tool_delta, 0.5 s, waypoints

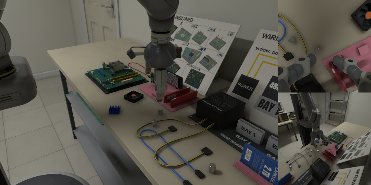R 60 343 649, 0 100 7, -2 -7 100, 31, tips 0 -28 176, 30 125 157, 0 26 178, -30 125 157. Camera 434, -1 47 88, 100 2 0

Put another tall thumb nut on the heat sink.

R495489529501500497501t500500500i500499500m500500500r500500500
